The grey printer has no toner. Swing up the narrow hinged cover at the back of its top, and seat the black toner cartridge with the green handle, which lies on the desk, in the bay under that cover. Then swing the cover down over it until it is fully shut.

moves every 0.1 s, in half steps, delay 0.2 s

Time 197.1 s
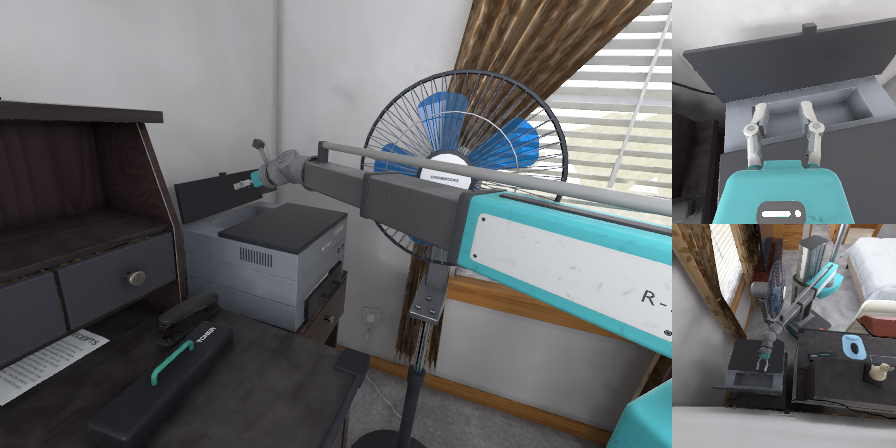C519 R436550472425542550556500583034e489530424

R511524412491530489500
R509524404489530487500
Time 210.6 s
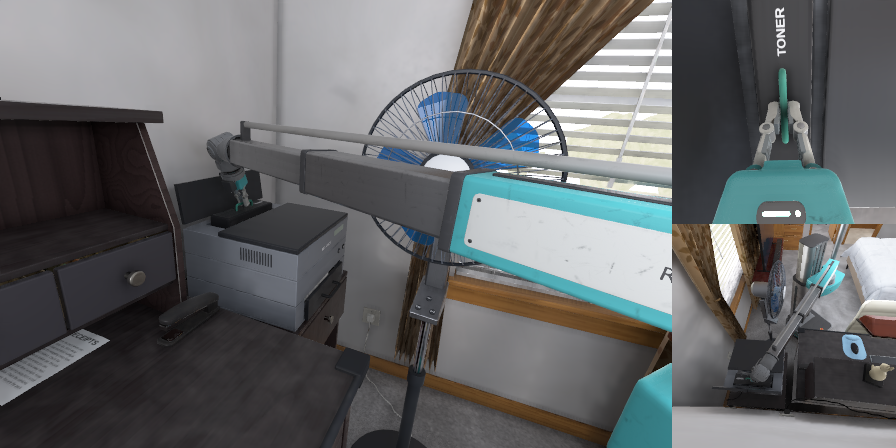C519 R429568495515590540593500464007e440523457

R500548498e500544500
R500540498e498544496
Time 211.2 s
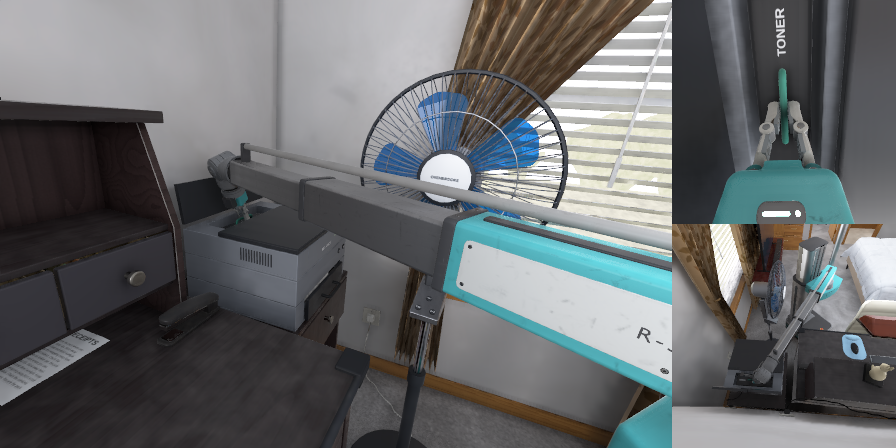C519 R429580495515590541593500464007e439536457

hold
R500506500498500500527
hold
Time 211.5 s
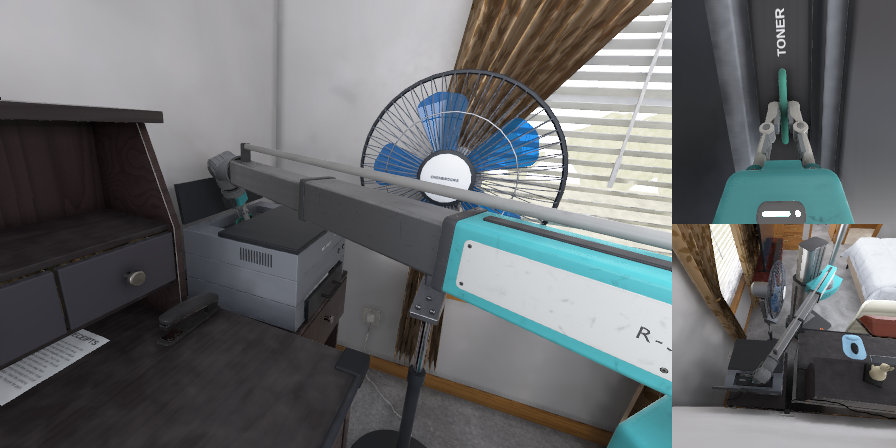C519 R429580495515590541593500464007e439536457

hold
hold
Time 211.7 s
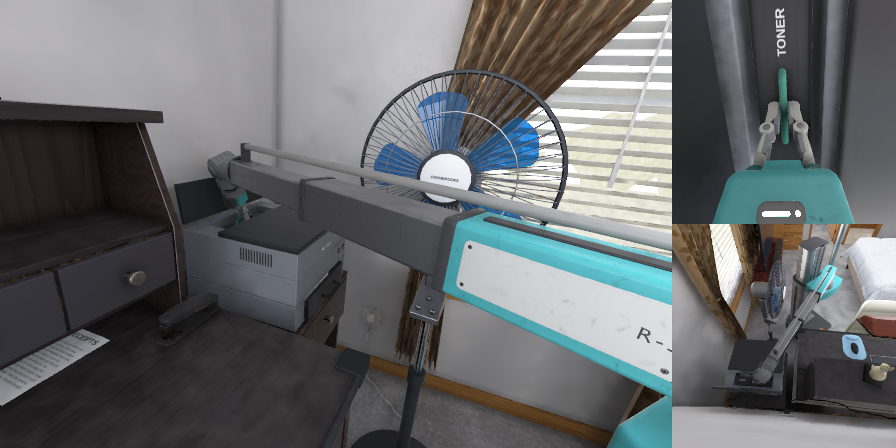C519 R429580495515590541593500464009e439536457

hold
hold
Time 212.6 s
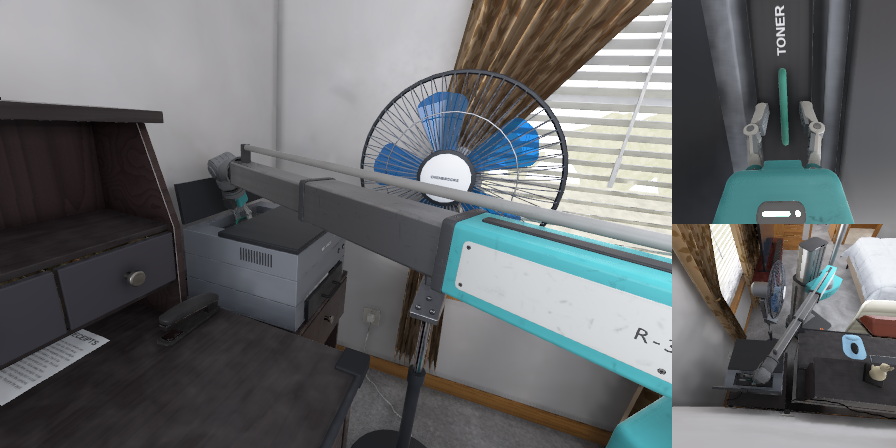C519 R429580495515590540593500464034e439536457

R500460500e500460502
R500458500e500460502
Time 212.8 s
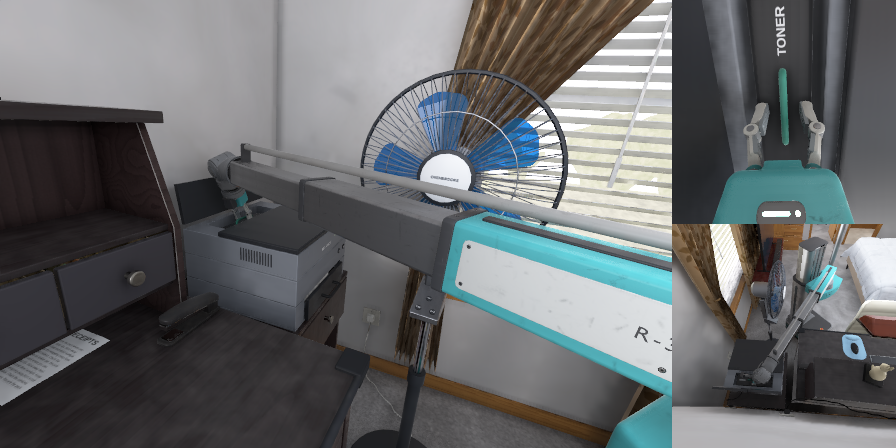C519 R429580495515590540593500464034e439536457

R500470500e500470502
hold
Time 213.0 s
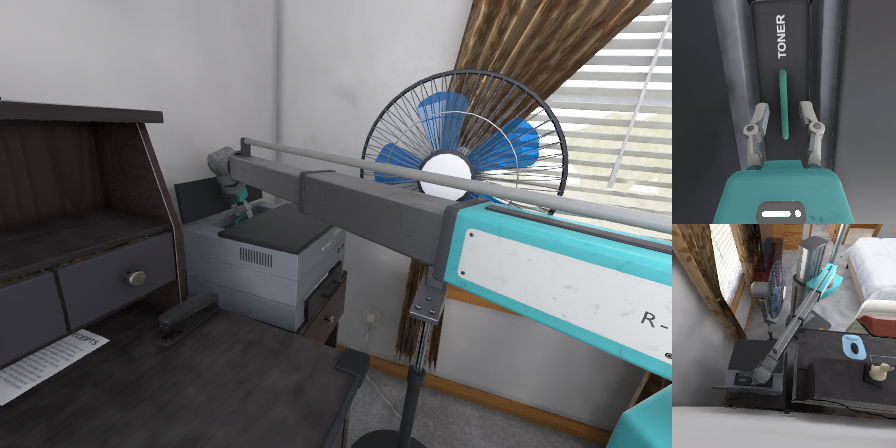C519 R429574495515590540593500464034e439529457

hold
hold
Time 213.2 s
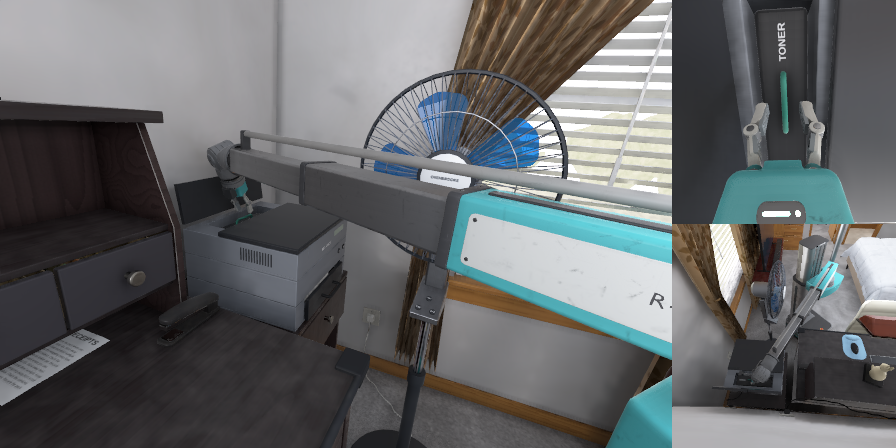C519 R429572495515590540593500464034e439528457

hold
R502492502510490497500
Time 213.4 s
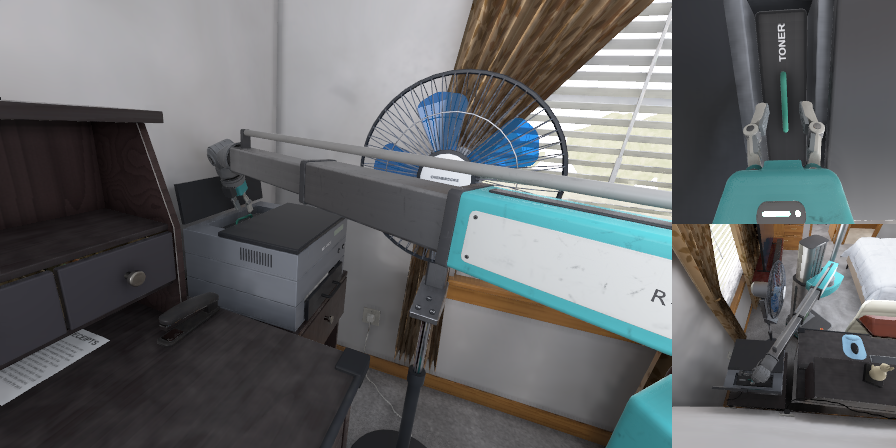C519 R429572495515590540593500464034e439528457

R502482502520478493500
R502474498528464493500
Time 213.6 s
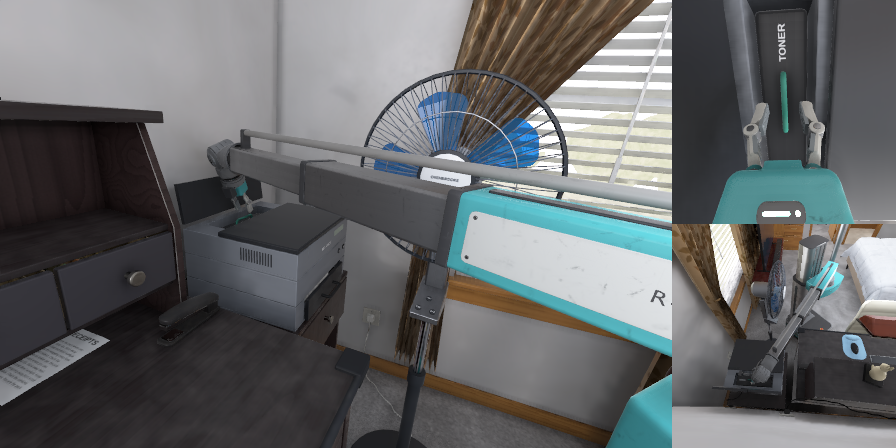C519 R429572495515590540593500464034e439528457

R502470494530454496500
R503468488530448498500
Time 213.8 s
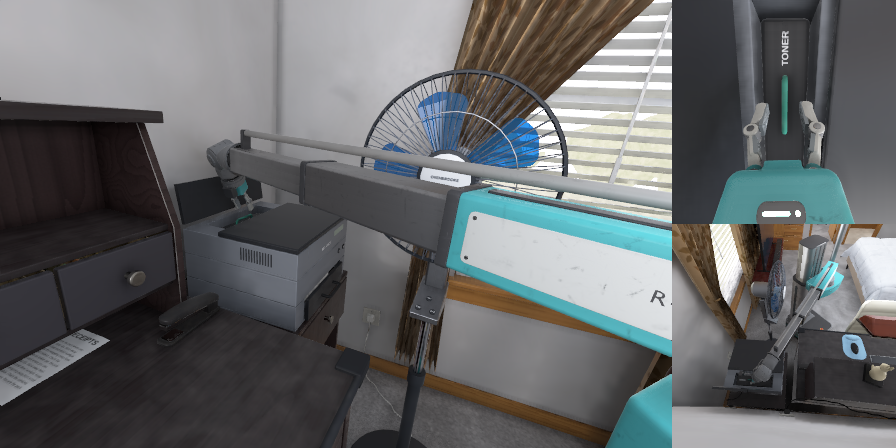C519 R429570495514587548596500472034e440528454

R499468484528444499500
R497470482526444501500
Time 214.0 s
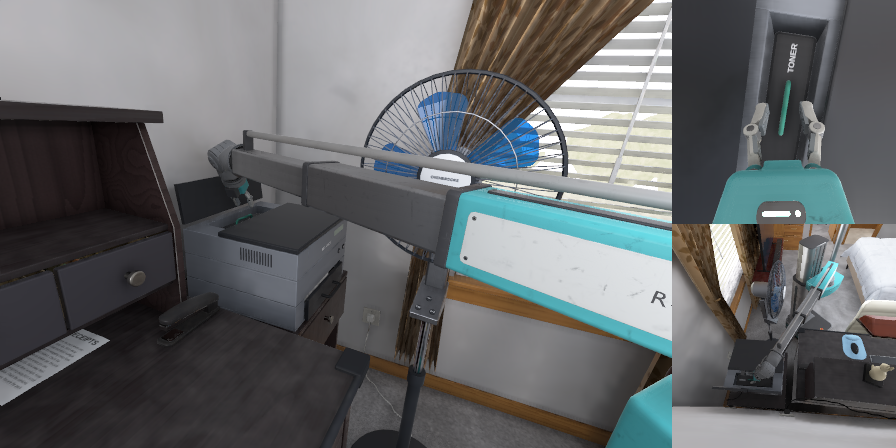C519 R429566494504579561600501493034e447528445

R497470480524444505500
R495468480524446509500
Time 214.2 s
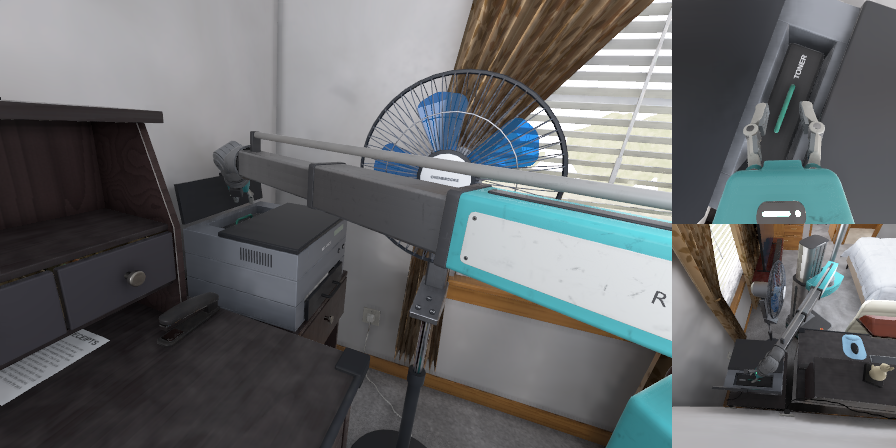C519 R429564493494574567600500509034e450528442

R493466482523446511500
R489468485521450511500
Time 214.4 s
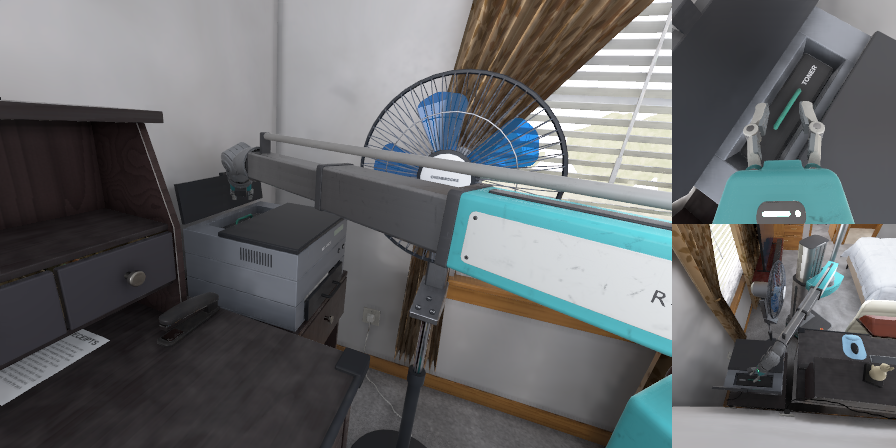C519 R429560490474566571594500534034e461528437

R487468487519454513500
R484470491515458513500
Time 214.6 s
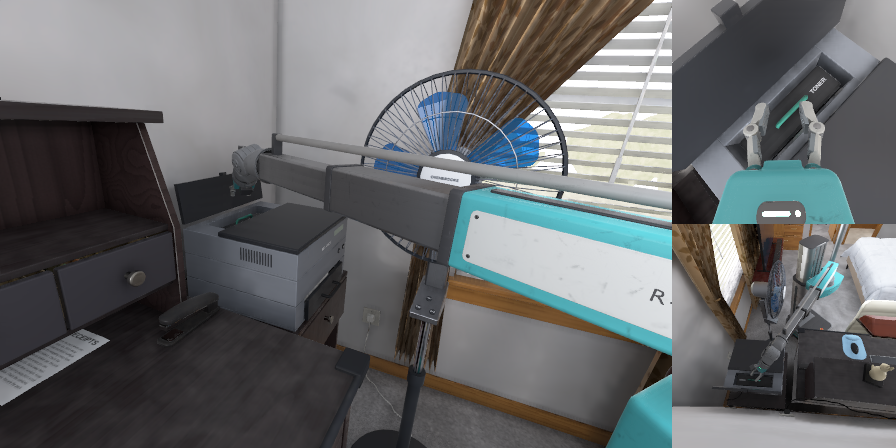C519 R428557489462560570588500547034e464528436

R482472495513460513500
R478474497511462513500
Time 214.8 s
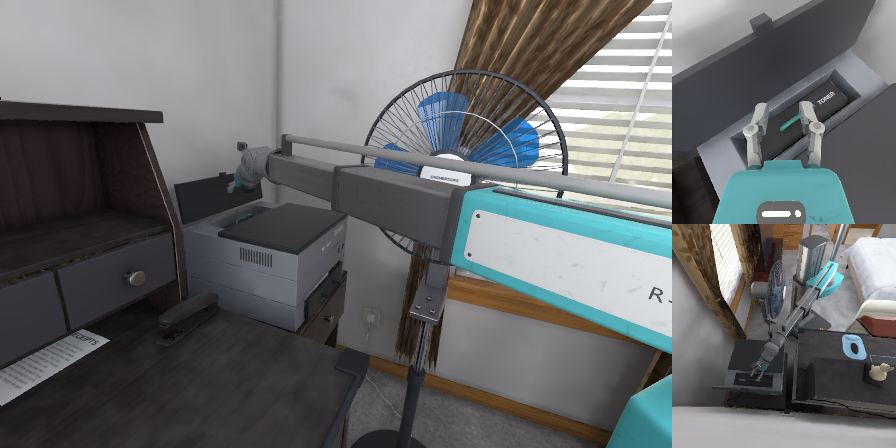C519 R427554487448553567579500562034e469528436

R474474501511464513500
R462472506511464515500
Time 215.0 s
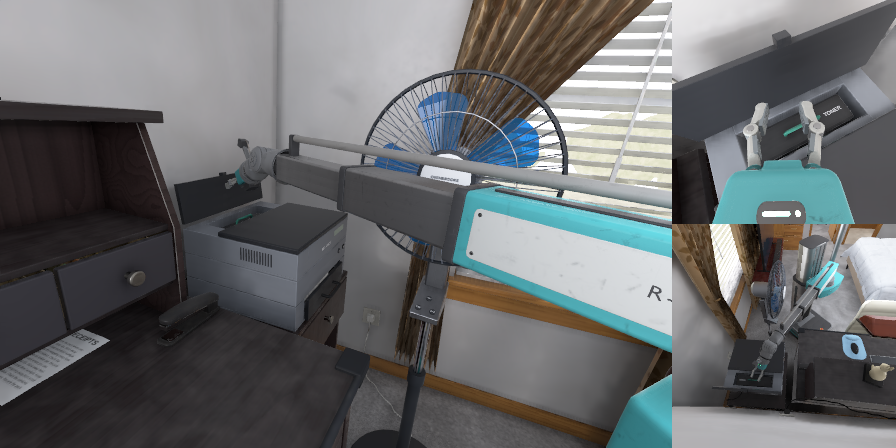C519 R425551487436547561569500572034e473528438

R451472511509462517500
R443474515507466514500
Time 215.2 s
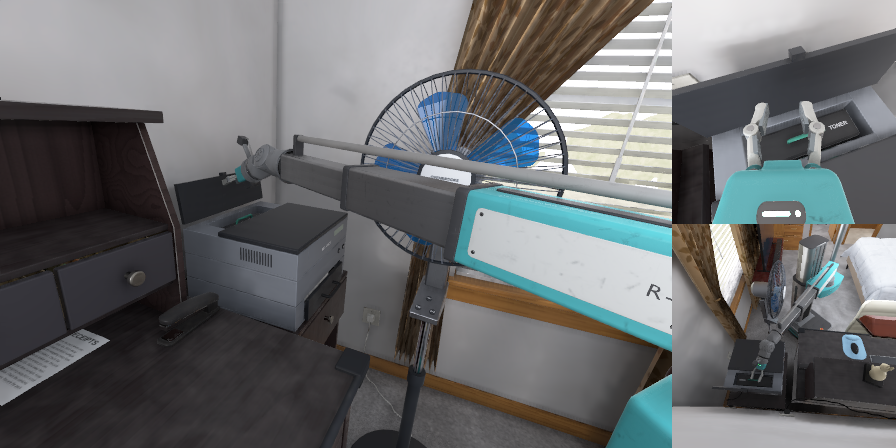C519 R422548487427542554559500581034e475528441

R437480521505474510500
R437490523504484504500
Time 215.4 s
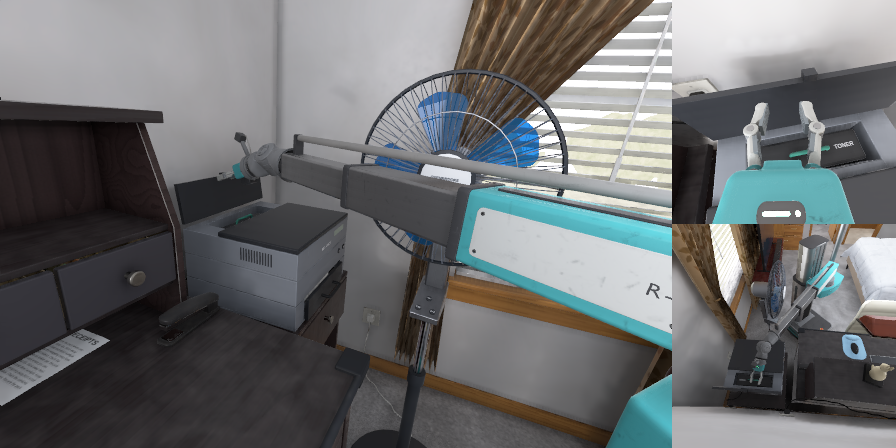C519 R416545489416534542545500589034e472528450

R445502521500494498500
R463512512496498494500
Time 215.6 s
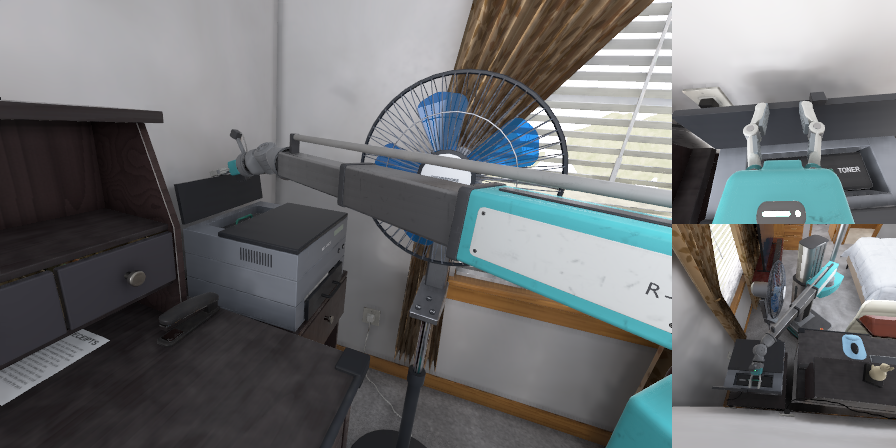C519 R411543490412532537539500592034e470528453

R488520501495500488500
R514520495495500488500
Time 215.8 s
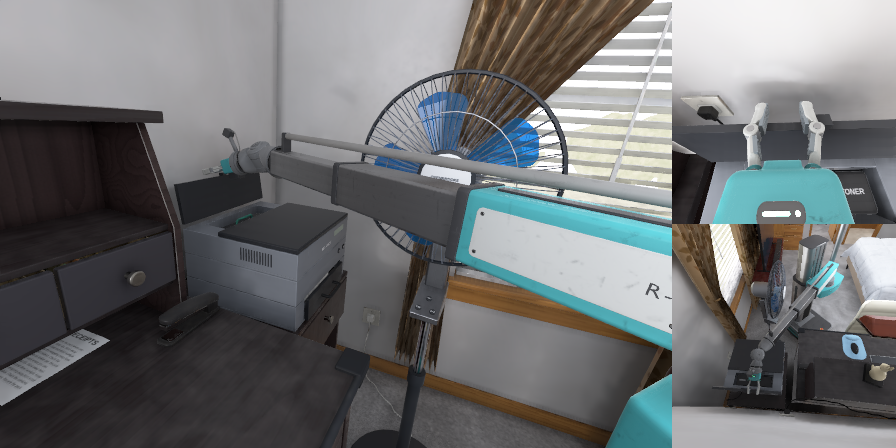C519 R405543493412532534536500593034e464528457

R535510486
R551504481
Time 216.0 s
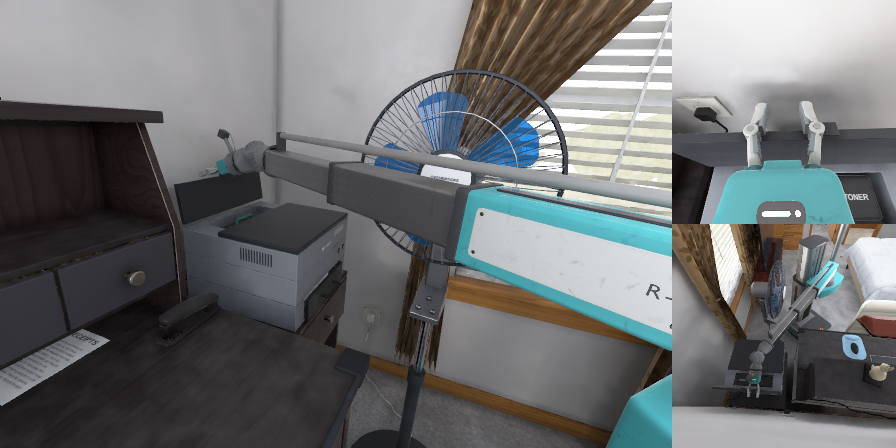C519 R403545493413536533536500593034e462528458

R561512475498500494500
R563522475497500488500
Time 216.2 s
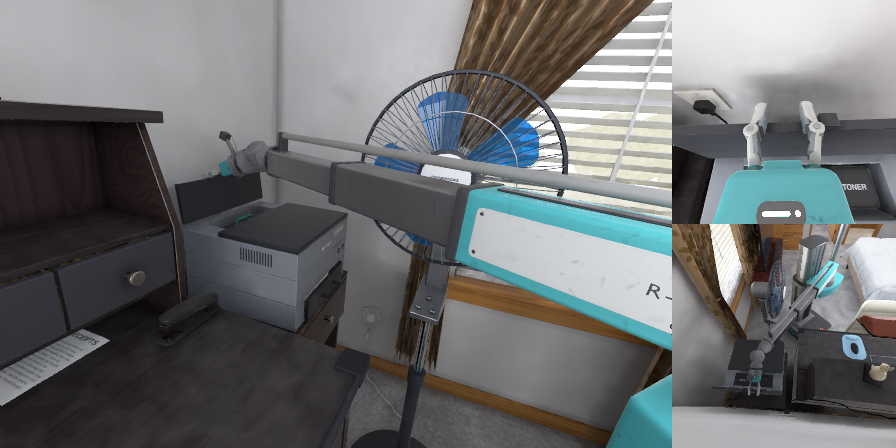C519 R406546492414538533536500593034e464528457

R561532477495500482500
R557540479491500476500
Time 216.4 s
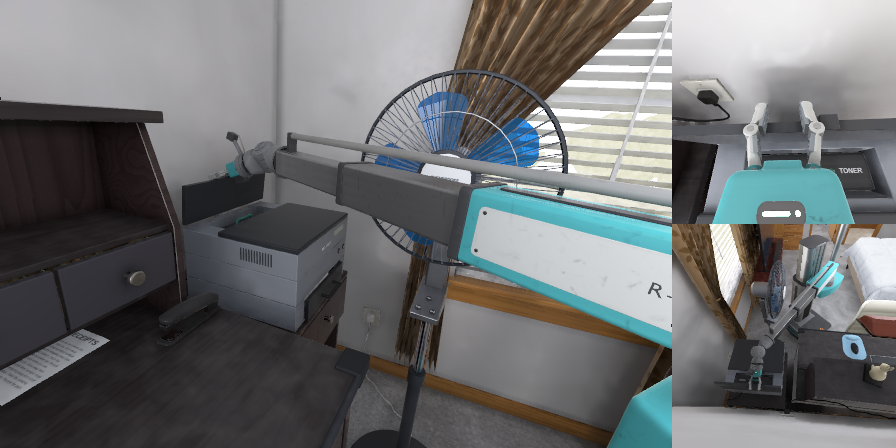C519 R413547489414540533536501593034e470528454

R551546481490500469500
R543548484488500467500
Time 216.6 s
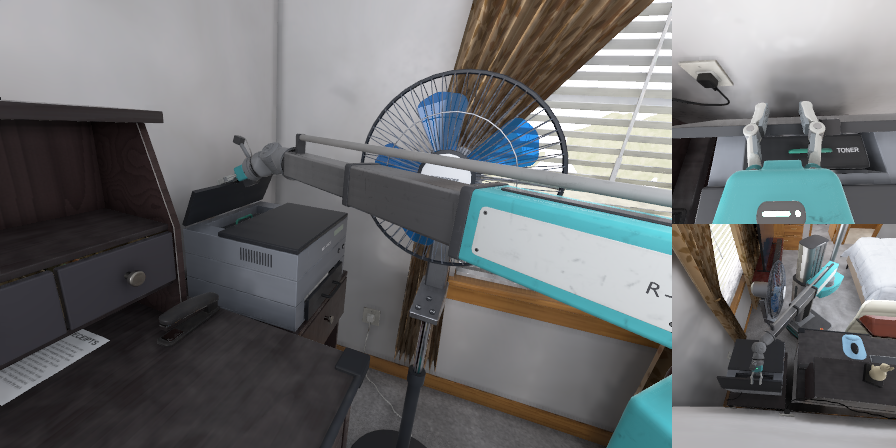C519 R420550487417546532536500593034e476528451

R533546488488500467500
R522544493488500467500
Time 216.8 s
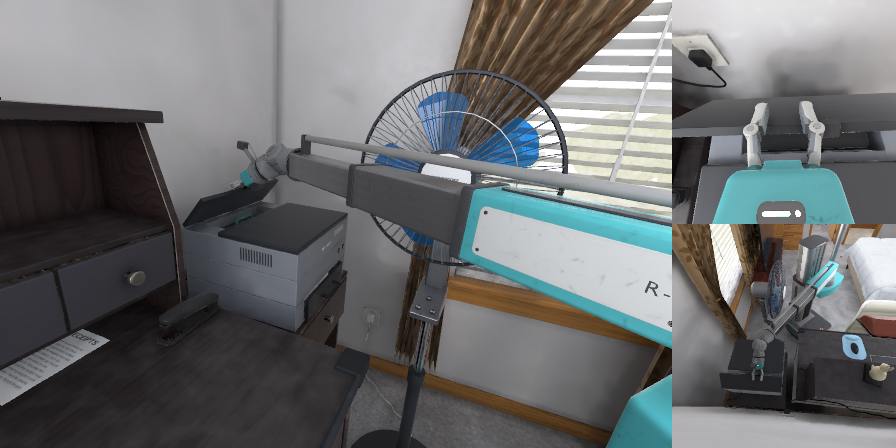C519 R426556484424558529536500593034e479528450

R514542495488500467500
R510540497488500467500
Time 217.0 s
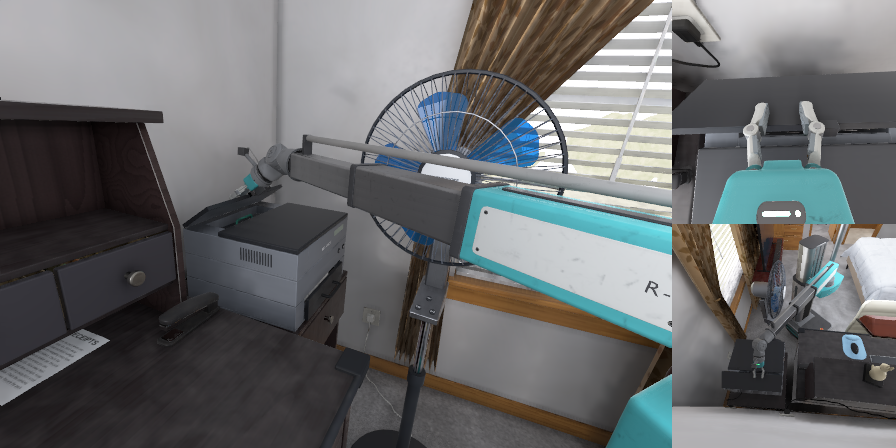C519 R429561483432568526536500593034e478528450

R506536498488500467500
R502530498490500469500
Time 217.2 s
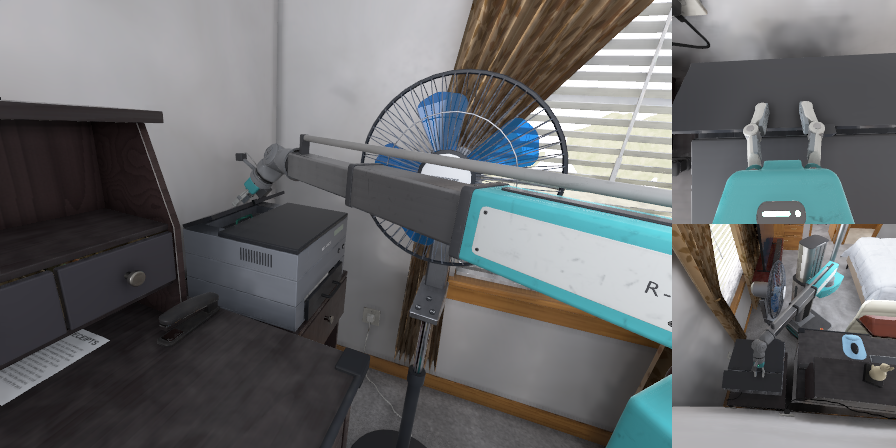C519 R431564483438575524536500593034e477528451

R500524500489500473500
R500516500491500477500
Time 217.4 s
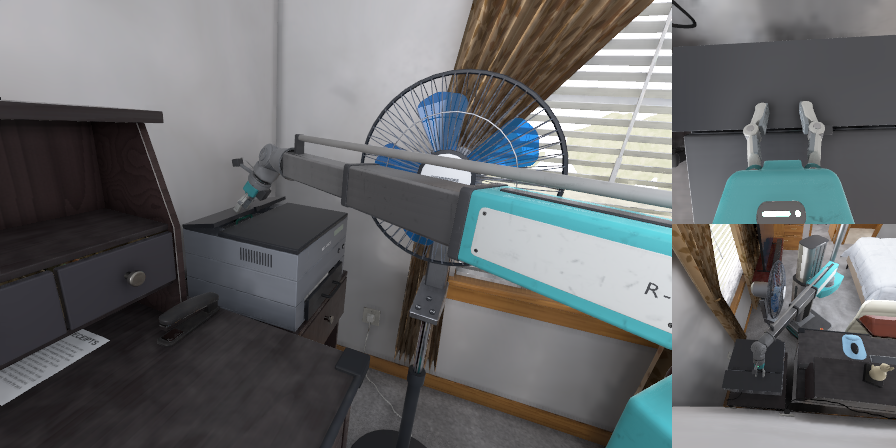C519 R431568482447583520536500593034e473528453

R500512502495500484500
R500508502497500490500
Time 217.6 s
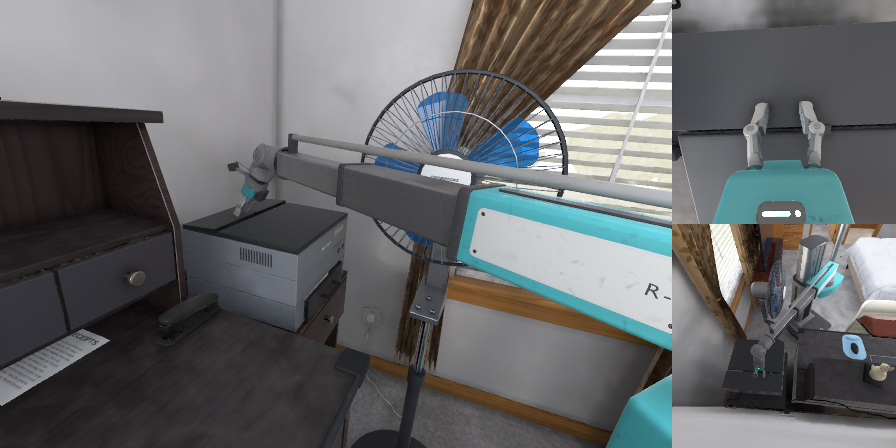C519 R431571482456588517536500593034e469528454

R500508502498500494497
R500504502500500498508
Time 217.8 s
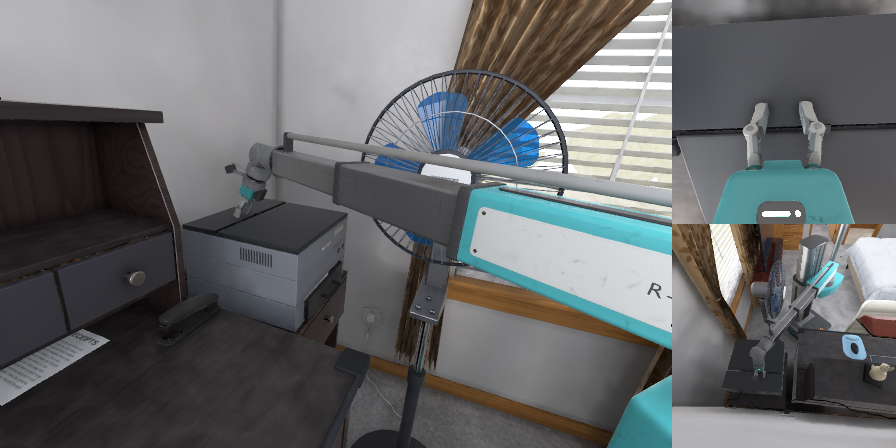C519 R431572482461591515536500593035e466528456

hold
R500504502500500500510
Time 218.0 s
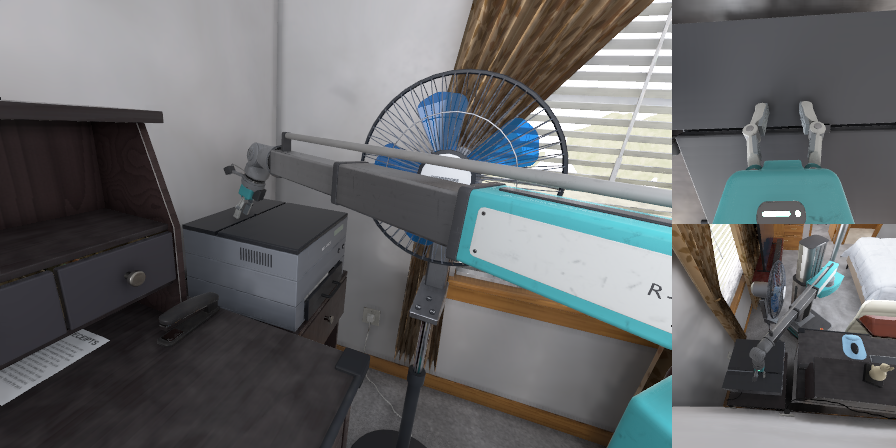C519 R431572482464592514536500593034e465528456

hold
R500502502500500498496
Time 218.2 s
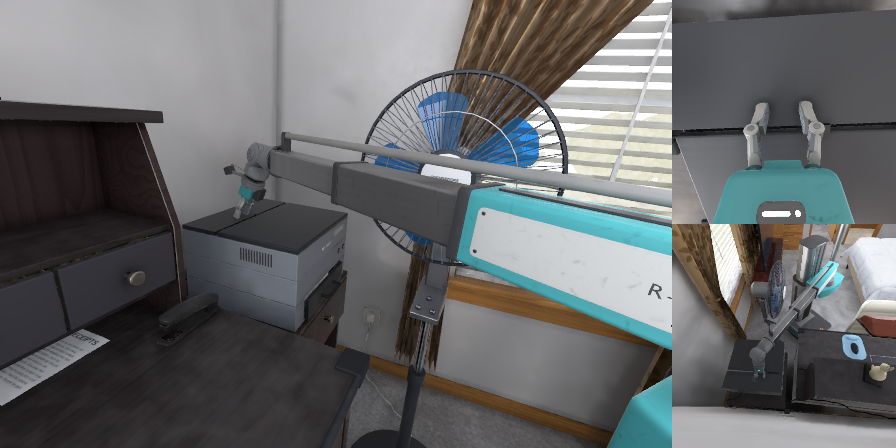C519 R431572482463592514536500593034e465528456

R500500500
hold
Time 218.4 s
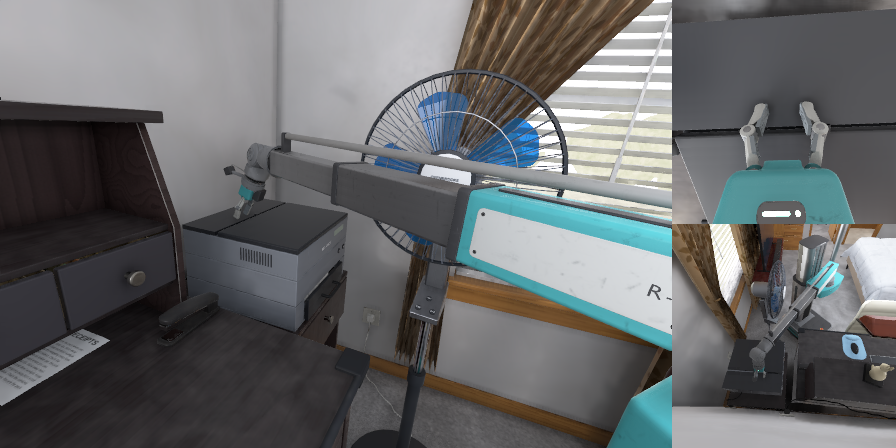C519 R431573482464592514536500593042e465528456

hold
R500494500503500510534
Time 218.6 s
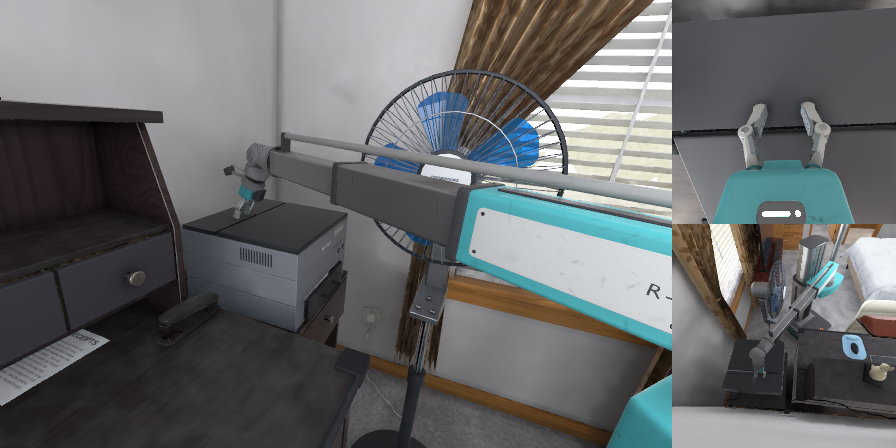C519 R431573482464592514536500593040e465528456

R502486498509500523500
R507472490514504533500
